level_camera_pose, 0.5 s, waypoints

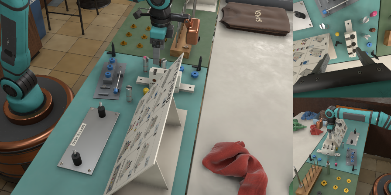R 47 575 808, 0 100 0, 23 0 97, 84. Camera 1572, 0 70 71, 100 0 0
R512644452500600500523500597084

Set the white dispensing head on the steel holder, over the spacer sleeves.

R520667462500600500524500597084
